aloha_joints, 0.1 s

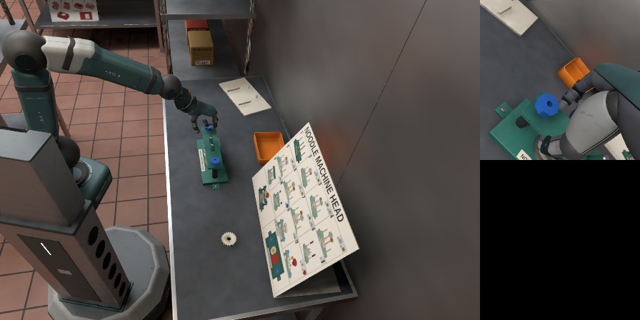R joints 62 0 121 22 0, 296 -412 109, 0 0 -100, 47 -88 0, 26, tips 15 19 124, 15 77 125, 6 44 74. Torso joints 505. Base. Camera -544 -612 883, 68 5 -73, 15 -99 7
[1.083, -0.001, 2.112, 0.383, 0.002, 0.27, 0.015, 0.019, 0.124, 0.015, 0.077, 0.125, 0.006, 0.044, 0.074, 0.505, 0.000, 0.000, 0.000]

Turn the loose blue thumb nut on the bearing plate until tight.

[1.092, -0.028, 2.143, 0.380, 0.001, 0.25, 0.015, 0.019, 0.124, 0.016, 0.071, 0.124, 0.007, 0.044, 0.074, 0.505, 0.000, 0.000, 0.000]
